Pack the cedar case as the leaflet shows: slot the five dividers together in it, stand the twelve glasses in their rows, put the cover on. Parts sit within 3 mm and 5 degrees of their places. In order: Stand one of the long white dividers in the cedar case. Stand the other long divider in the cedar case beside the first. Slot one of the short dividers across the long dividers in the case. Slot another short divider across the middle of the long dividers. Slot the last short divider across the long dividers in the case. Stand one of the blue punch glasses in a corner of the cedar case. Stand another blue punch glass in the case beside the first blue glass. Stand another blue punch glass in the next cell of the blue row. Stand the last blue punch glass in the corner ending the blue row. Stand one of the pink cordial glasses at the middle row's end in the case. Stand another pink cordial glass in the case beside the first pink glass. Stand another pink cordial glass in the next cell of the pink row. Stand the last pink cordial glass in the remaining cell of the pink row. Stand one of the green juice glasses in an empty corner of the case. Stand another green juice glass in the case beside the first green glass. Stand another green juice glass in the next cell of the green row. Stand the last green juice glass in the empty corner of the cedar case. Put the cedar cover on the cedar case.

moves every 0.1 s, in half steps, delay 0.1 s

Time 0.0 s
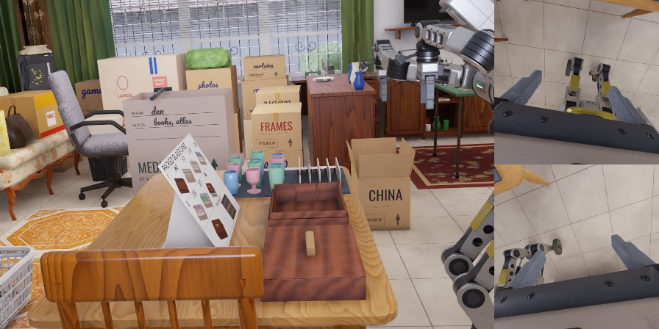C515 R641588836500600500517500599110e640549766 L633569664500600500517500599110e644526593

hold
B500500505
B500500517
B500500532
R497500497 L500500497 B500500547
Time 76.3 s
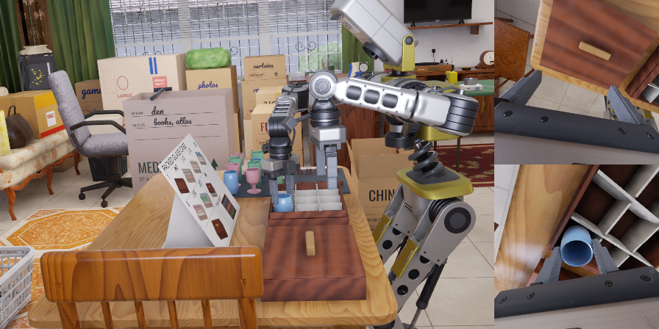C515 R519630632500600500577500564049e536563701 L540590550500600500494500600110e609555543

R500522500500500500526
R500512500
hold
hold
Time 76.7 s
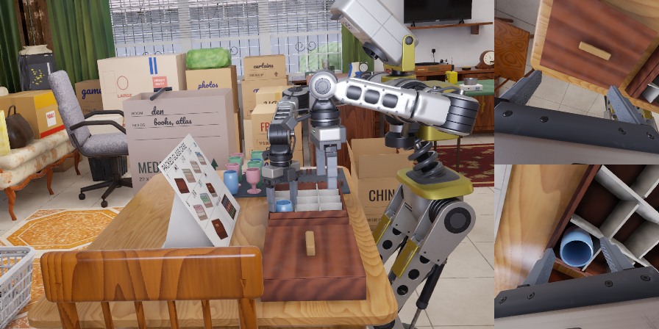C515 R519633632500600500577500564075e536565701 L540590550500600500494500600110e609555543

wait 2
R500478500
R500456503
R492438518
R484432538
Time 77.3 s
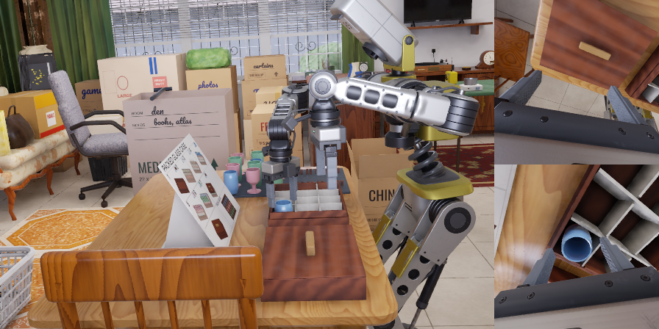C515 R519626633500600500577500564075e535560703 L540590550500600500494500600110e609555543

R472456566
R461486590
R458502601
R458504601
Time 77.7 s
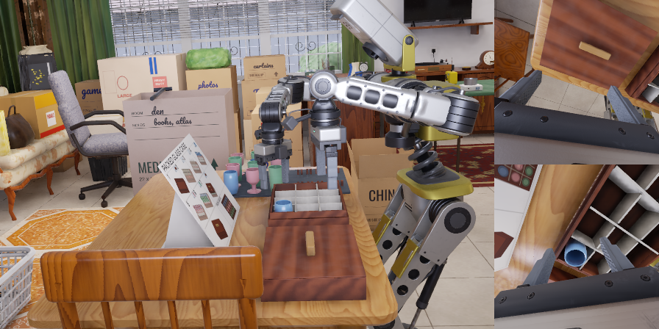C515 R511619649500600500577500564075e532557720 L540590550500600500494500600110e609555543

R458504601
R457504599
R457504599
R459504599e511496570
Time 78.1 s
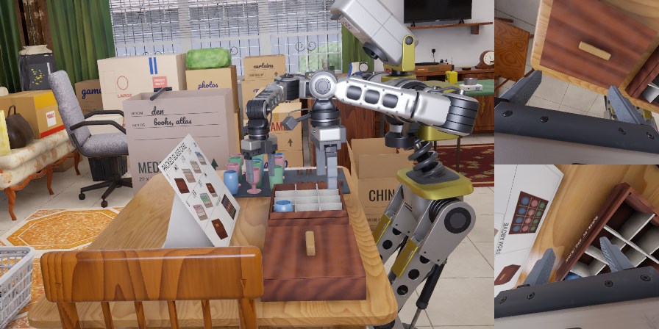C515 R502619671500600500577500564075e532557738 L540590550500600500494500600110e609555543

R458504601e514492564
R457502599e516500560
R457502599e517506556
R457504599e519506551
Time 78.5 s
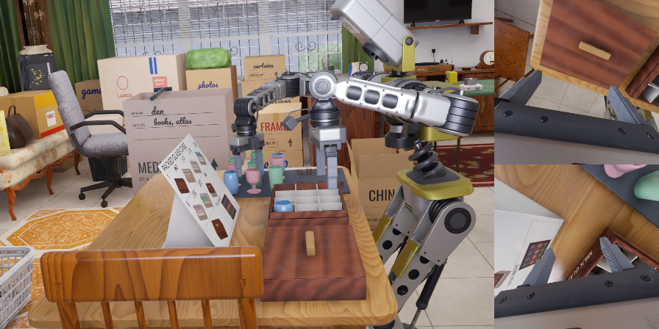C515 R492620693500600500577500564075e536557752 L540590550500600500494500600110e609555543

R457504599e519506546
R458504598e518502536
R459504597
R462500588
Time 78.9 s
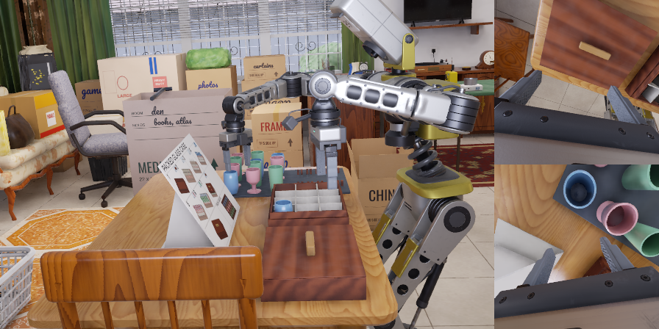C515 R483622715500600500577500564075e539558760 L540591550500600500494500600110e609556543

R472498566
R481502543
R490502521
hold
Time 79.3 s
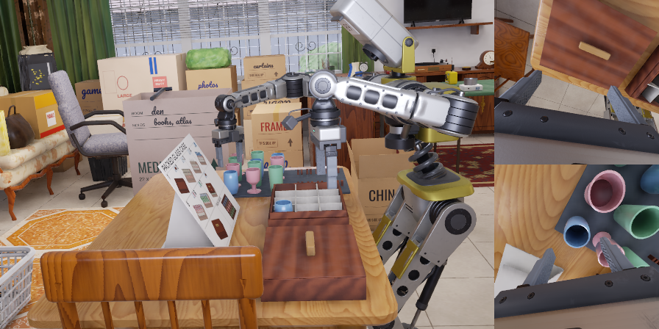C515 R477621728500600500577500564075e540559762 L540590550500600500494500600110e609556543

hold
R500500500
hold
R500512500
R500524500500498500500
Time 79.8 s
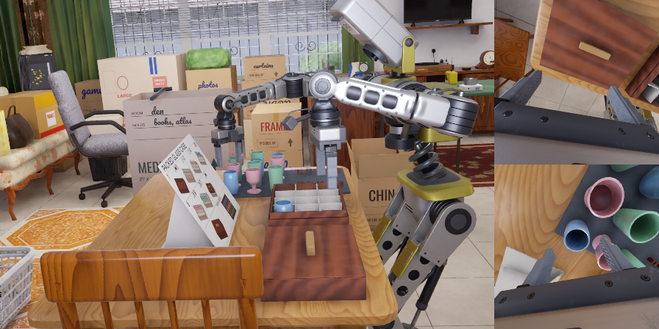C515 R477622728500600500577500564075e540559762 L540590550500600500494500600110e609556543

R500538503
R500544503
R500538500
R500526500
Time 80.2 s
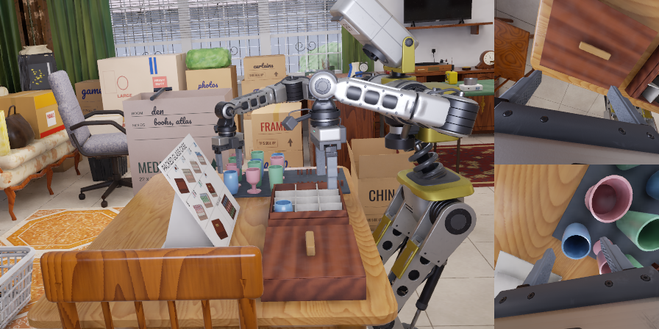C515 R477630729500600500576500565075e540563762 L540590550500600500494500600110e609556543

R500514500
hold
hold
R500498500499500501468
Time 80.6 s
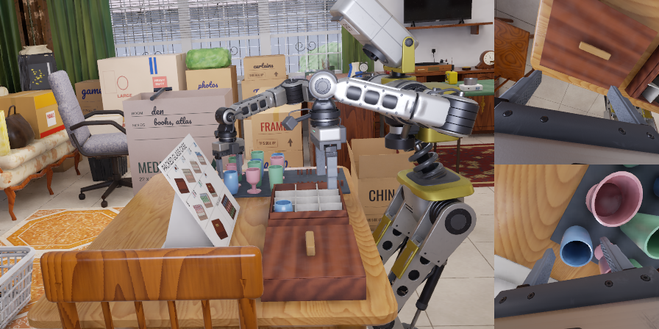C515 R477633729500600500576500565075e540564762 L540590550500600500494500600110e609556543

hold
R500500500500500500500
hold
hold
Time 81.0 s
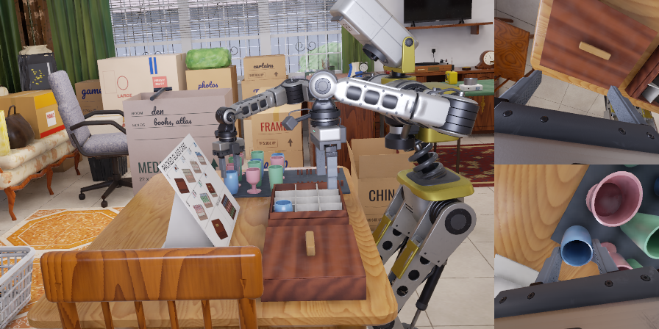C515 R477633728500600500576500565049e540564762 L540590550500600500494500600110e609556543

hold
hold
R500480500
R500456500
R500426500
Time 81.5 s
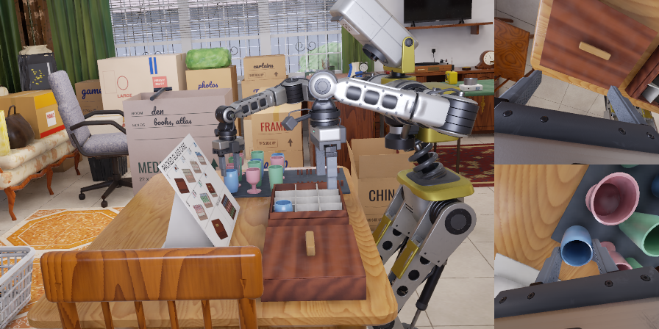C515 R477628728500600500576500565049e540562762 L540590550500600500494500600110e609556543

R503406497
R509404480
R521416458
R536448433
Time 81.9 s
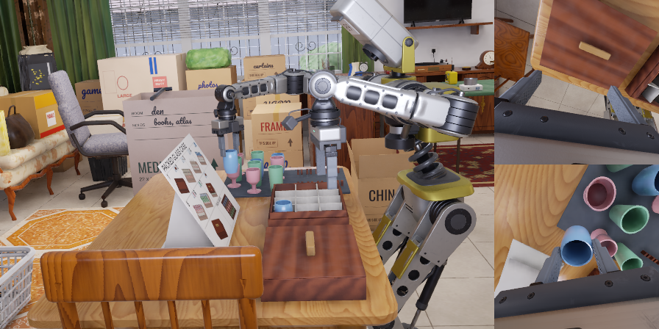C515 R479608724500600500576500565049e541554763 L540590550500600500494500600110e609556543

R546480415
R550496405e489484474
R552498404
R552500406
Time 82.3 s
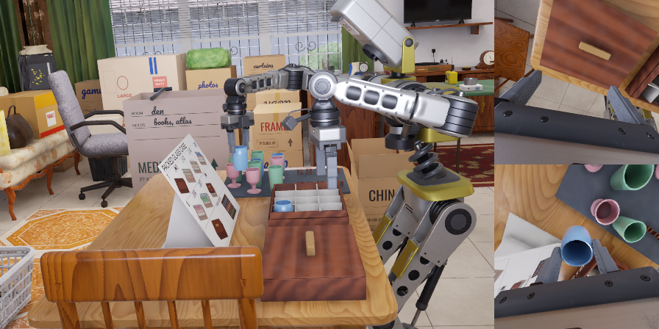C515 R490606704500600500576500565049e539550758 L540590550500600500494500600110e609556543

R550500405
R552500404
R552500404
R550498405
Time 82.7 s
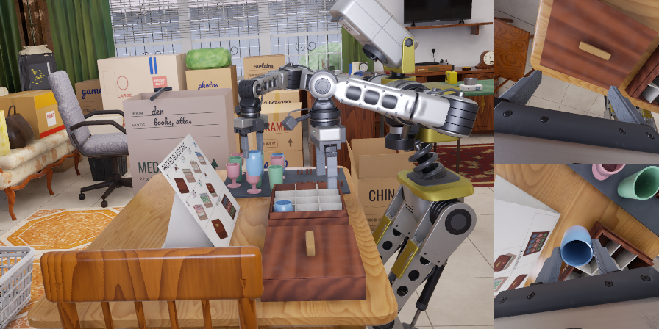C515 R502606683500600500576500565049e535549747 L540590550500600500494500600110e609556543

R550498405
R550500405
R550500405
R549500409
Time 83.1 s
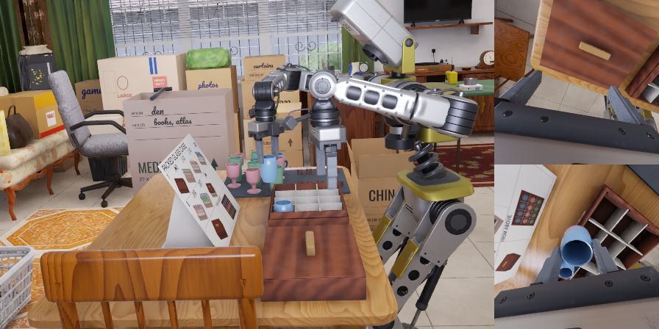C515 R513606662500600500576500565049e533549731 L540590550500600500494500600110e609556543

R544504419e500492428
R530516444
R515524472
R504518490
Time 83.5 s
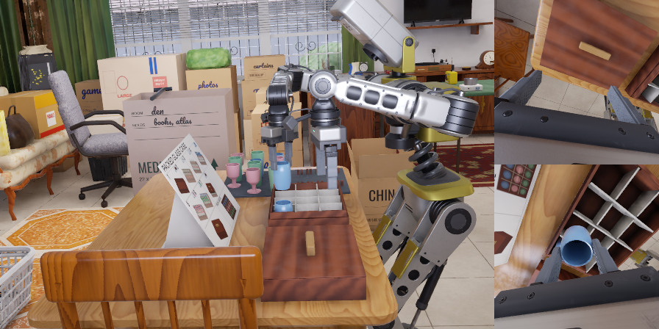C515 R520609649500600500576500565049e533549720 L540590550500600500494500600110e609556543

R501506499500500500500
hold
hold
R500518500
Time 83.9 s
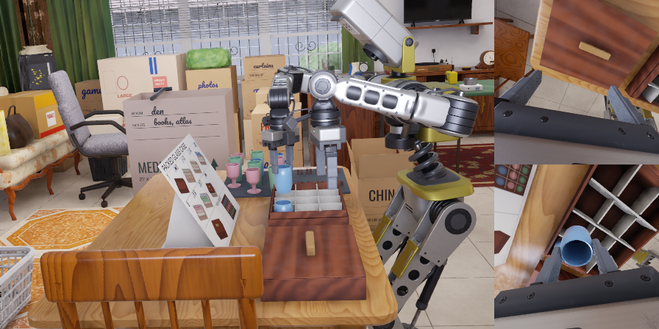C515 R521610649500600500576500565049e533549720 L540590550500600500494500600110e609556543

R500542500
R500564500
R499574501
R500568503500502500500
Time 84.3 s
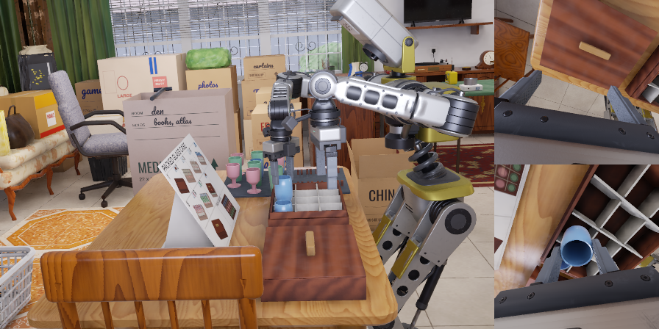C515 R520623649500600500576500565049e532556719 L540590550500600500494500600110e609556543

R500554500
R500538500
R500526500500500500526
R500514500
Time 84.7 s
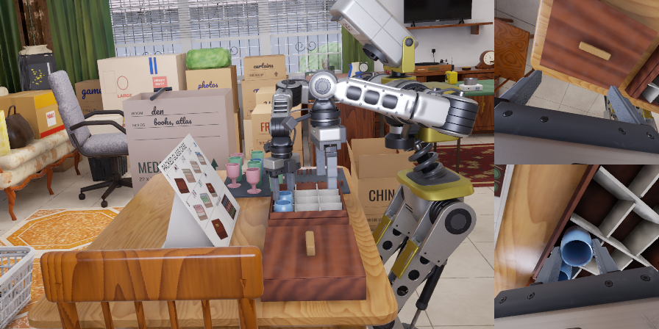C515 R520632649500600500577500564061e532561719 L540590550500600500494500600110e609556543

R500504500
hold
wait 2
R500480500
R500460503
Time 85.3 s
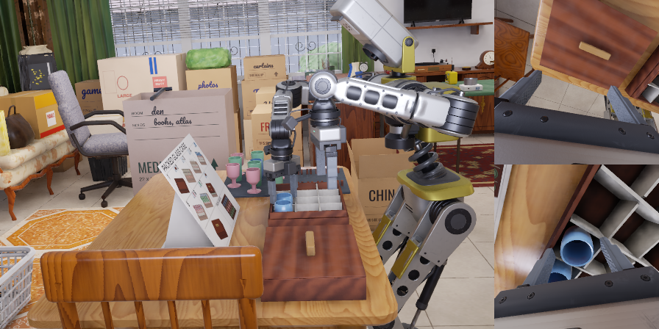C515 R520632649500600500577500564075e532560719 L540590550500600500494500600110e609556543

R498440516
R495434532
R490454562
R485484589
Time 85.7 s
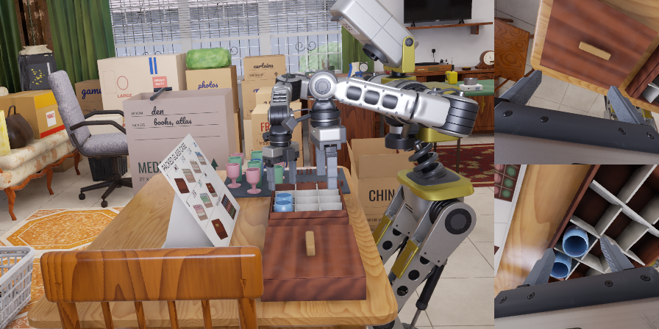C515 R520620654499600500577500564075e532554727 L540590550500600500494500600110e609556543

R483498599
R485502600
R485504600
R483504601e528494587
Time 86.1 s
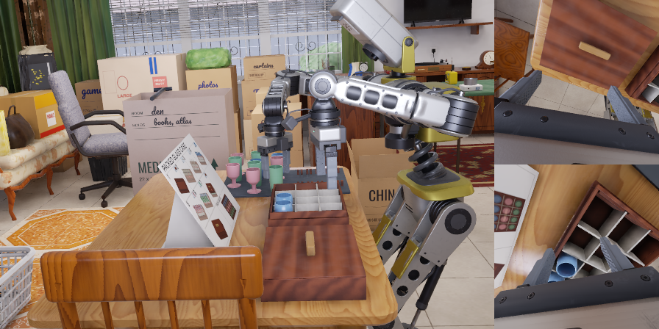C515 R516619676500600500577500564075e535554748 L540590550500600500494500600110e609556543

R483502601
R483502601
R483502601
R485502600
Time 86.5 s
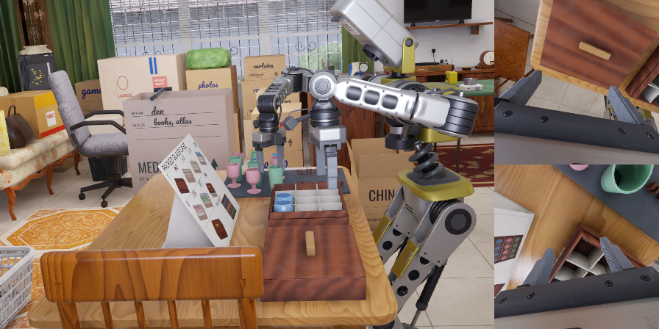C515 R512620699500600500577500564075e543554766 L540590550500600500494500600110e609556543

R485502600
R483504601
R483504601
R485502600e547500546
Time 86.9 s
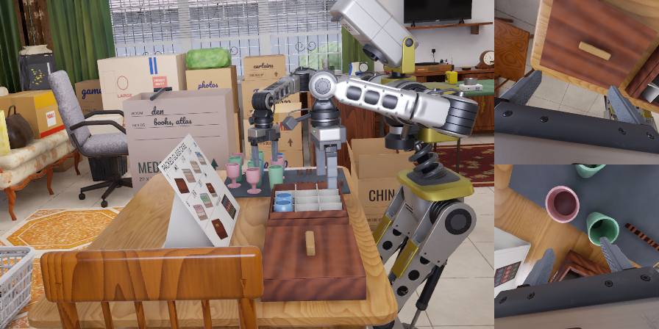C515 R508620721500600500577500564075e553556780 L540590550500600500494500600110e609556543

R483502599500500500500
R482502600
R483504601
R485502600
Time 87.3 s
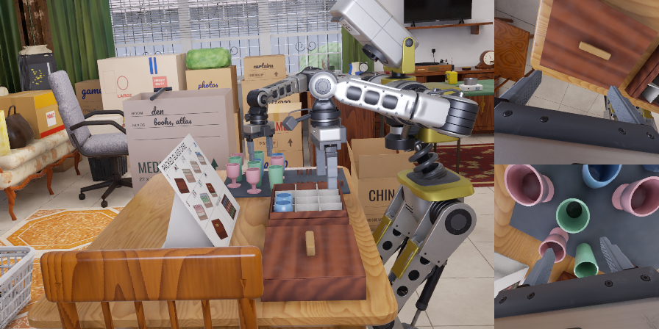C515 R505621743500600500577501564075e563557788 L540590550500600500494500600110e609556543

R485502594
R485502586
R488502566
R493502542
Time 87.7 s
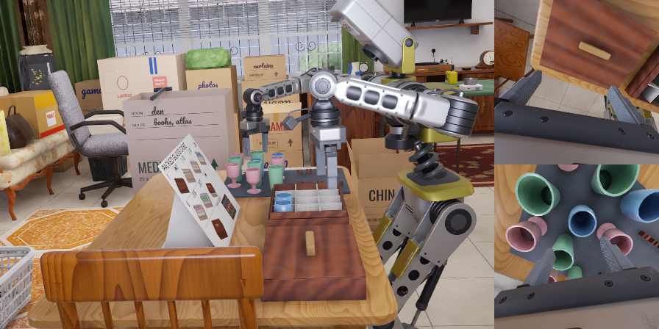C515 R501621763500600500577500564075e568559791 L540590550500600500494500600110e609556543

R497500520
R498500507
hold
hold
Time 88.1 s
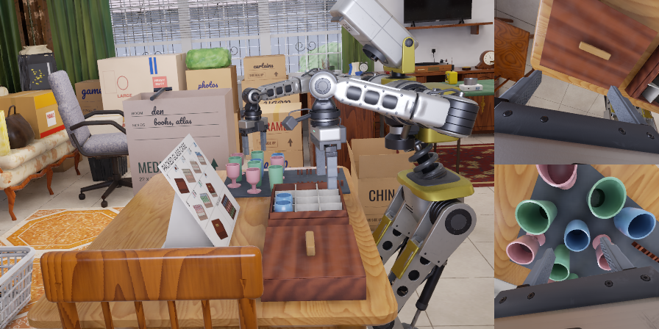C515 R501621768500600500577500564075e569559792 L540590550500600500494500600110e609556543

R501512499e496494498 Le503488500
R500526500
R500538500500498500500
R501544501
